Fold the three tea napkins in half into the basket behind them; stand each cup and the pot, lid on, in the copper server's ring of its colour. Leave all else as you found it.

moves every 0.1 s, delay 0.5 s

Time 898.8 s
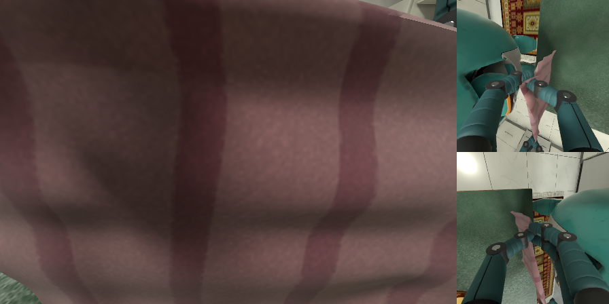C521 R534496265500591459500459409000t500495645i512502646m488503647e609447285 L482492265500591458500542591000t500497641i512494646m488470647e409421285 E500522

R500503502 L499503501
R500504503 L499505503
R500506505e499500501 L499506505501500500500
R500508507501500499500 L499508507e502501501
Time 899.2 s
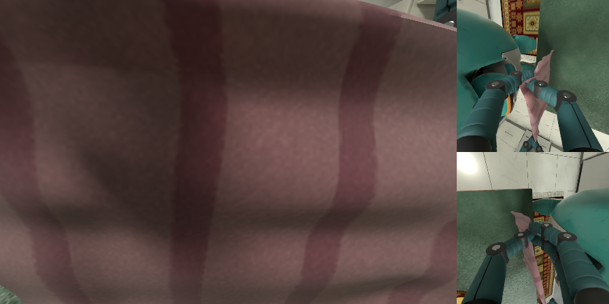C521 R534496265500591459500459409000t500495645i512502646m488503647e609447285 L482492265500591458500542591000t500497641i512494646m488470647e409421285 E500522

R500509509503500500500 L499510508502501500500
R500511511504500500500 L499512511504501500500
R500513512504500500500 L498515512504500500500
R499514512505500500500 L498515513505500500500
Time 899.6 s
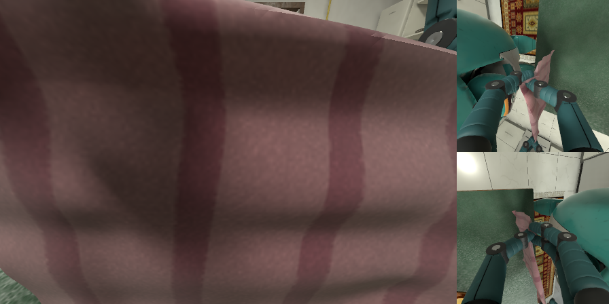C521 R534498267500591459500459409000t500495645i512502646m488503647e609447285 L482493267501591459500541591000t500497641i512494646m488470647e409422286 E500522

R500514513506500500500 L499515513506500500500
R500514513507500499500 L499515513506500501500
R500513513507500500500 L499516513506501500500
R500513512506500500500 L499516513506501500500
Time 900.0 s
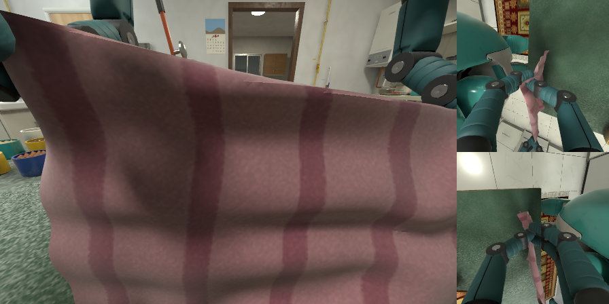C521 R534502271500593463500463407000t500495645i512502646m488503647e608449286 L481498272501593463500537593000t500497641i512494646m488470647e410423287 E500522

R500514512506501500500 L499515513506500500500
R500514513506500500500 L499515513506500500500
R500514513506500500500 L499515513506500500500
R500514512506500500500 L499516513506500500500
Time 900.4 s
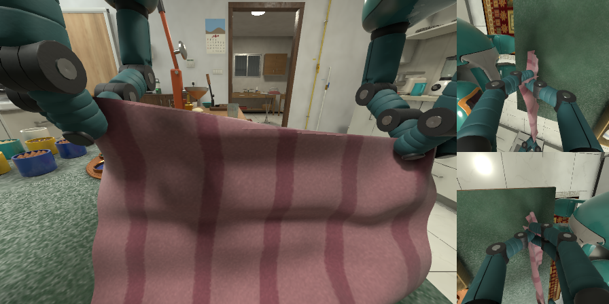C521 R534508277500596472501472404000t500495645i512502646m488503647e608451287 L481505278500596471500529596000t500495640i512493646m488470647e410425288 E500522

R500514512506500500500 L499515514506500500500e503501502
R500513513506500500500 L499515514506500500500
R500513513506500500500e499502501 L499515514507500500500
R500513513507500500500 L499515513507500500500
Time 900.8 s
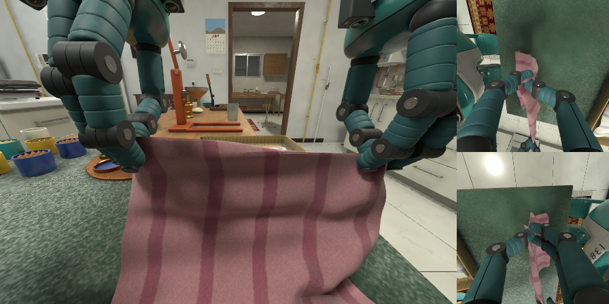C521 R533514283500598481500481402000t500495645i512502646m488503647e608453287 L481511284500598480500520598000t500493639i512492647m488470647e412426290 E500522

R499513513508500500500 L499515513506500500500
R500513512508501500500 L499515514507500500500
R500513512508501500500 L499514514507501500500
R499513513508500500500 L499514513507501500500
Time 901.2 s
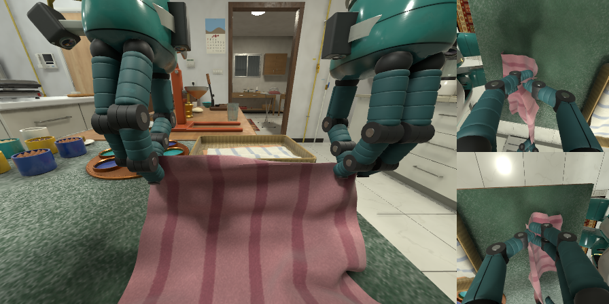C521 R533519289500599489500489401000t500495645i512502646m488503647e607455288 L480517291500599489499511599000t500493639i512492647m488470647e413427291 E500522

R499513513508500500500 L499515514507500500500
R500512513509500500500 L499515514508500500500
R500511513510500500500 L500514514508500500500
R500511513511500500500 L500512514508500500500
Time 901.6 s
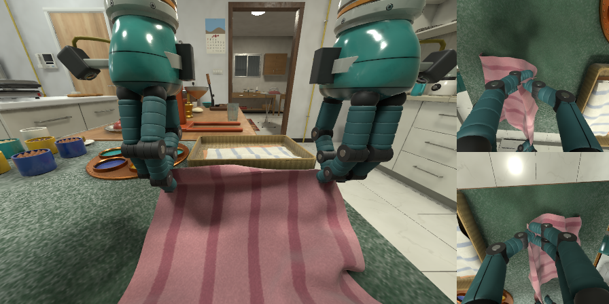C521 R533525295500600501500501400000t500495645i512502646m488503647e607457289 L480523297500600499500501600000t500493639i512492647m488470647e415429293 E500522

R500511514511500500500 L499512514508500500500e505502503
R500509513510500500500 L499510513507500499500
R500507511509500500500 L499508512506500500500
R500505509508500500500 L499506510505500500500
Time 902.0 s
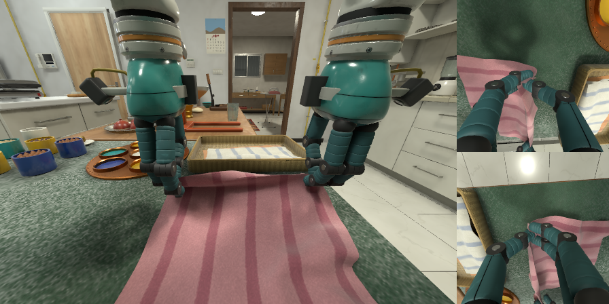C521 R533530301500599514500514401000t500495645i512502646m488503647e606460290 L480530304500599511500489599000t500493639i512492647m488470647e417432294 E500522

R500505506507500500500 L500505507504500500500
R500503504505500500500 L500503505
R500502503503500500500t500531478 L499502503502500500500
hold
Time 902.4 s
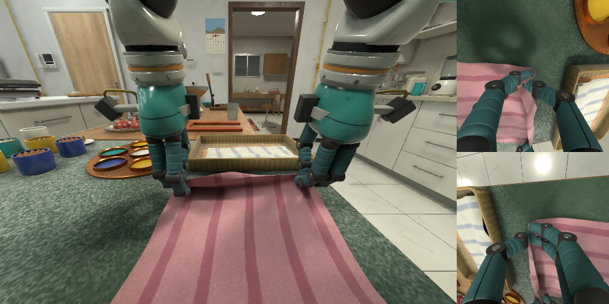C521 R532534307500596529500529404000t500496645i512502646m488503647e606463290 L480533310500598521500479598000t500493639i512492647m488470647e419433296 E500522

hold
hold
hold
R500499500 L500499500
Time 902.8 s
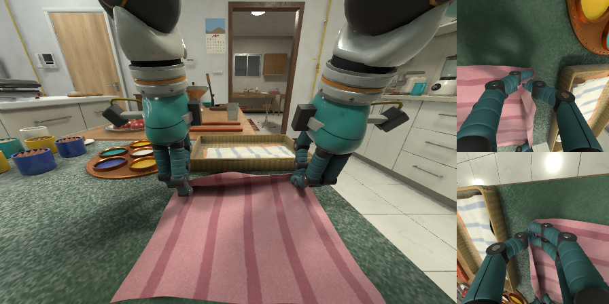C521 R532535309500593536500536407000t500496645i512502646m488503647e605465291 L480535313500597526500474597000t500493639i512492647m488470647e419434296 E500522

R500497500
R501494499 L500497500
R501492499 L500496499
R500491498501500500500 L499495499
R500490498 L499495499
R500489499 L500495499
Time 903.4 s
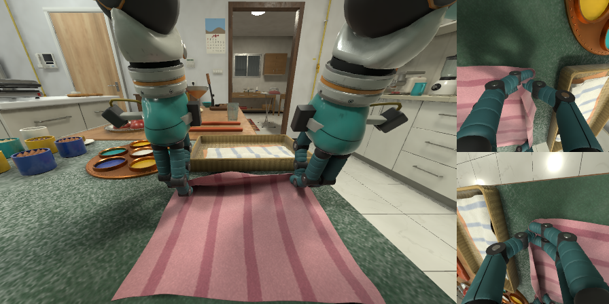C521 R532535309500593536500536407000t500496645i512502646m488503647e605465291 L479535313500597526499474597000t500493639i512492647m488470647e419434296 E500522

R501489499 L500495499
R501490498501500500500 L500496499
R500492498 L500496499
R500494499 L499497499
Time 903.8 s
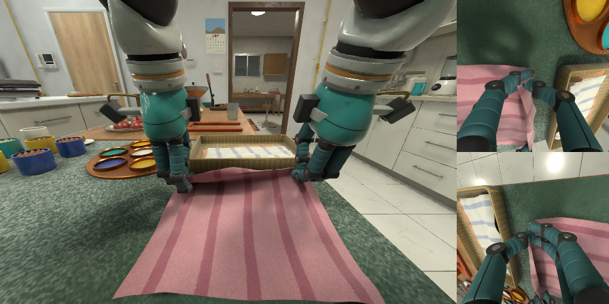C521 R532531308500593537500537407000t500496645i512502646m488503647e606463290 L479533313500597526499474597000t500493639i512492647m488470647e419433296 E500522

R501496500
hold
hold
hold
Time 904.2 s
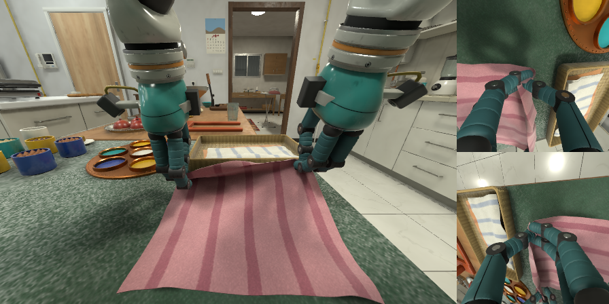C521 R532527308500593538500538407000t500496645i512502646m488503647e606460290 L480531312500597526500474597000t500493639i512492647m488470647e418432295 E500522

Ri500476485m500475484 L499500500t500500498i500508495m500515500
Rt500519487i500487491m500486491 Lt500540507i500482499m500507500
Rt500493498i500510499m500510499 Lt500551506i500471498m500496500
R500500500t500475501i500524500m500524500 Lt500554503i500469497
Rt500471502i500528501m500528501 Lt500517500i500486500m500492500
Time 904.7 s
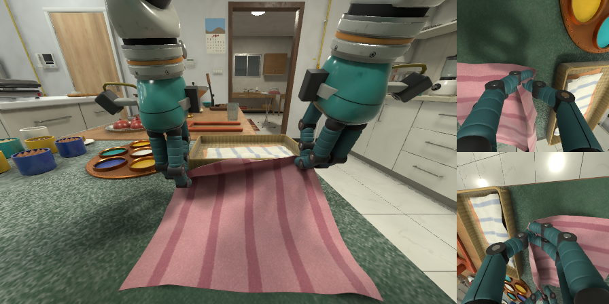C521 R532526308500593538500538407000t500496645i512502646m488503647e606460290 L480530312500597526500474597000t500493638i512492647m488470647e418432295 E500522

Rt500476502i500523501m500522501 Lt500496500i500499501
Rt500490500i500511500m500510500 Lt500488502i500505502
Rt500498500i500503500 Lt500492501
Lt500496500
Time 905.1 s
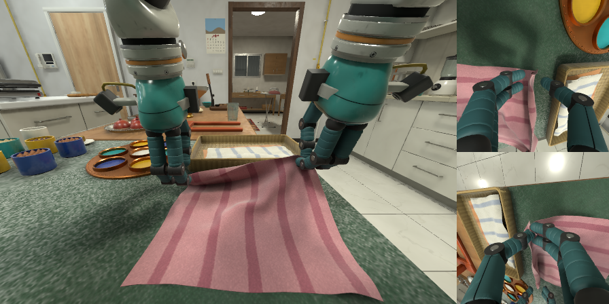C521 R532526308500593538500538407004t500489643i512511645m488511646e606460290 L479530312500597526500474597050t500538645i512469646m488472647e418432295 E500522

Ri500499500
Lt500499500
R500499501 L500499501
L500498501
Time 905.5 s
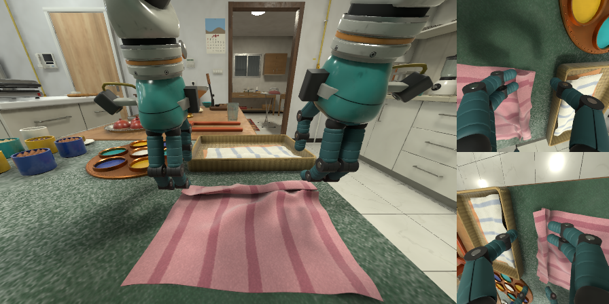C521 R532526308500593538500538407047t500467645i512532646m488531647e606460290 L479530312500597526500474597048t500534646i512468647m488469647e418432295 E500522

R500499501 L500498501
L500498501
R500500501 L500498501
R500500501 L500498500
R500499501
L501499500
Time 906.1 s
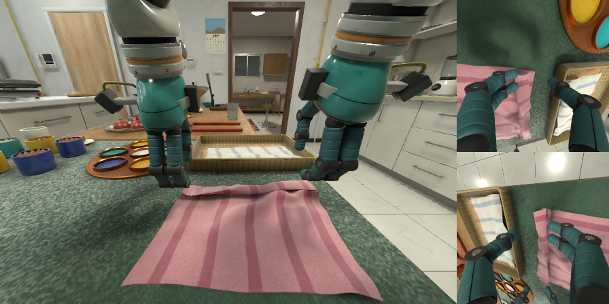C521 R532525308500593538500538407046t500468645i512531646m488531647e606459290 L479530312500597526500474597046t500532646i512469647m488469647e418431295 E500522

R500500500499500500500 L501500500499500500500
R499501499498500500500 L500500499
R498502498496500500500 L500500497497500500500
R498502497494500500500 L501500496496500500500e502498500
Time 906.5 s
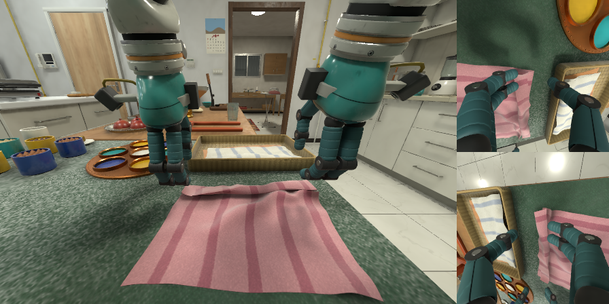C521 R532525308500593538500538407046t500468645i512531646m488531647e606459290 L479529312500597526500474597046t500532646i512469647m488469647e417431294 E500522

R497503496491500500500 L502500494494500500500e502497500
R496504496490500500500 L502500493493500500500
R496504495489500500500 L501501493493500500500
R496503495489500500500 L501500493493500500500
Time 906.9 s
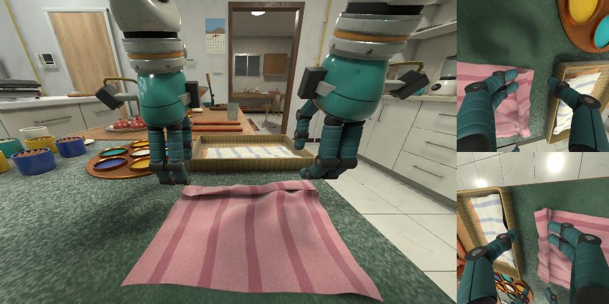C521 R532525308500593536500536407046t500468645i512531646m488531647e606459290 L480529312500597525500475597046t500532646i512469647m488469647e417431294 E500522

R496504495489500500500 L502499493492500500500
R497504495490500500500 L502499493493500500500
R497503496491500500500 L502500494494500500500
R498503497493500500500 L501500495495500500500
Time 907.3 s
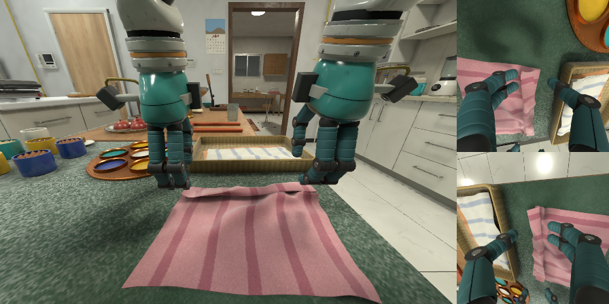C521 R531528306500597523500523403046t500468645i512531646m488531647e604460291 L480530309500599516500484599046t500532646i512469647m488469647e418432294 E500522

R499502498495500500500 L501500497496500500500
R499501499497500500500 L501500498
hold
hold
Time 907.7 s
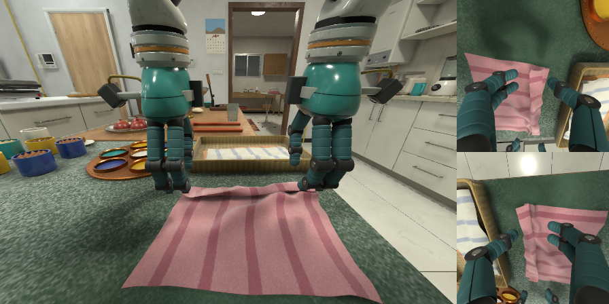C521 R529529304500600507500507400046t500468645i512531646m488531647e603461292 L481529305500600505500495600046t500532646i512469647m488469647e418433295 E500522

hold
B496500500
B483500500
B468500500
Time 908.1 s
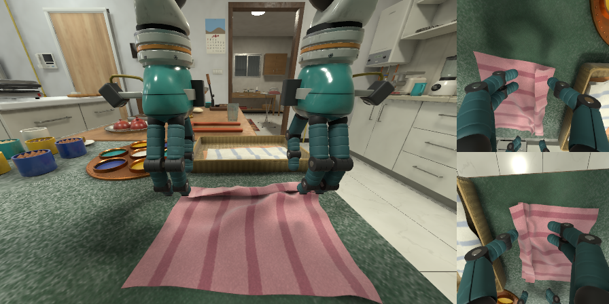C521 R528530303500600501500501400046t500468645i512531646m488531647e602462293 L482529304500600500500500600046t500532646i512469647m488469647e418433295 E500522

B457500499
B454500499
B461500499
B476500500
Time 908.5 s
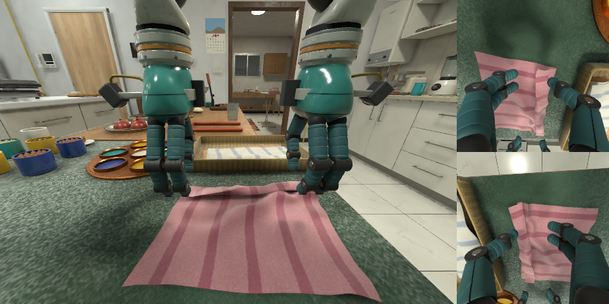C521 R528530301500600500500500400046t500468645i512531646m488531647e602462290 L482530302500600500500500600046t500532646i512469647m488469647e418433293 E500522

hold
R500502504499500500500
hold
hold
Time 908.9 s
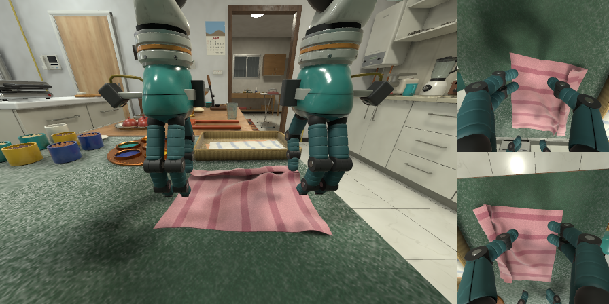C522 R529529298500600501500501400046t500468645i512531646m488531647e603461288 L482529299500600501499499600046t500532646i512469647m488469647e418433291 E500522

hold
hold
hold
R500501500t500503500i500498500m500498500 Lt500497500i500503500m500503500
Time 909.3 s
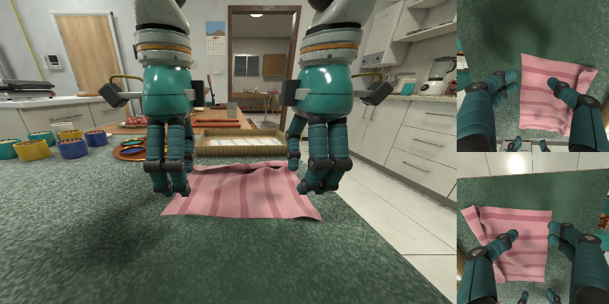C522 R528528301500600500499500400046t500468645i512531646m488531647e601460290 L481528302500600500500500600046t500532646i512469647m488469647e417431294 E500522

R500501499t500505500i500495500m500495500 L499501500t500495500i500505500m500505500
R500503498t500505500 L499503500t500495500i500505500m500505500
R500504498t500505500i500495500m500495500 L498505500t500495500i500505500m500505500
R500505497t500502500i500499500m500499500 L498506500t500496499i500503499m500503499
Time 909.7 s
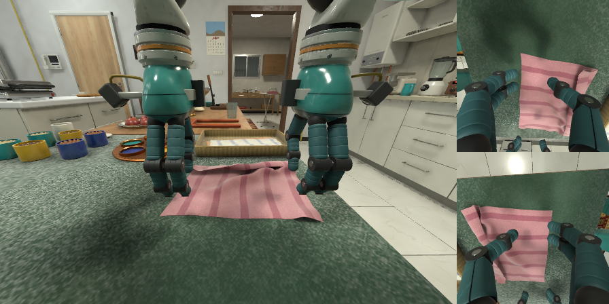C521 R527531303500600500500500400046t500468645i512531646m488531647e601463293 L480531304500600500499500600046t500532646i512469647m488469647e416435295 E500522

R499506497t500509498i500494499m500493499 L497506500t500486496i500511497m500511497
R499506497t500502500i500497500m500497500 L497506501t500495499i500504499m500504499
R500506496t500508498i500493499m500493499 L497506501t500489497i500509498m500509498
R500505497t500498501i500500501m500500501 L498506501t500506502i500497501m500497501
